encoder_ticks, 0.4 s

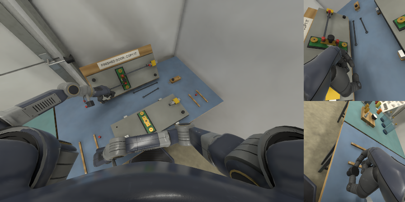R joints -31 28 -69 88 29 -61 -4, 97 238 51, 0 0 -100, -26 97 0, 11, tips 18 28 107, 18 64 109, 7 44 64, -10 41 57, -21 40 52. L joints 79 79 -113 98 96 -36 -34, 441 281 109, 0 0 -100, -71 71 0, 8, tips 17 -31 106, 18 -64 108, 6 -43 74, -10 -40 66, -22 -39 59. Torso joints 698. Base. Head 0 60. Camera 99 3 692, 50 0 -87, 0 -100 0
1698,2365,1263,3049,2375,1357,1998,11,18,28,107,18,64,109,7,44,64,-10,41,57,-21,40,52,2942,2945,765,3161,3139,1635,1660,8,17,-31,106,18,-64,108,6,-43,74,-10,-40,66,-22,-39,59,698,0,0,2048,2049,2732

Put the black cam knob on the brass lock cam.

1801,2393,1262,3162,2456,1241,1933,0,18,34,104,19,55,104,7,45,62,-11,42,57,-21,41,51,2942,2946,765,3162,3138,1635,1663,7,17,-31,106,18,-64,108,6,-43,74,-10,-40,66,-21,-39,59,697,0,0,2048,2049,2730
